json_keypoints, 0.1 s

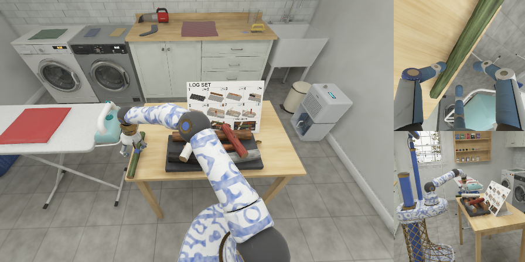R 533 455 61, 6 20 -98, 4 98 20, 60, tips 0 -38 147, 33 19 147, -33 19 146. Base. Head -2 49. Camera 18 148 769, 66 -3 -75, -4 -100 0
{"arm": {"points": [525.0, 430.4, 178.0, 531.0, 415.5, 52.5, 534.2, 493.7, 68.9], "thumb": [0.0, -37.7, 146.7], "index": [33.1, 19.2, 146.6], "middle": [-33.2, 18.5, 146.4]}, "base": [0.0, 0.0, 0.000], "head": [-0.041, 0.850]}

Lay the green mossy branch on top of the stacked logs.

{"arm": {"points": [524.4, 430.7, 154.7, 531.4, 416.1, 29.3, 534.4, 493.7, 45.6], "thumb": [0.0, -36.3, 146.7], "index": [32.2, 18.9, 146.6], "middle": [-32.3, 18.1, 146.4]}, "head": [-0.044, 0.850]}
